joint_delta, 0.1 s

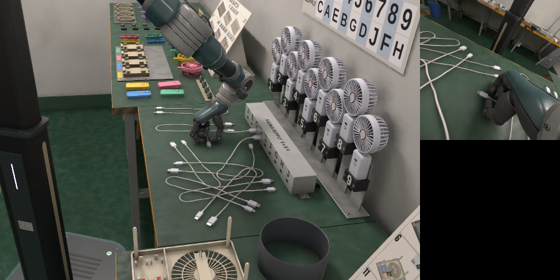R joints -21 54 -4 66 -98 89 44, 136 -479 797, -23 -9 -97, -39 92 1, 6, tips 17 32 106, 18 62 108, 6 43 74, -10 40 66, -21 39 60. Torso joints 879. Base. Camera -963 -706 1470, 85 17 -51, 22 -97 4

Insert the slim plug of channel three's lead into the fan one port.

R506496495495496498499501t500500500i500500500m500500499r500500500l500500500 B500500500
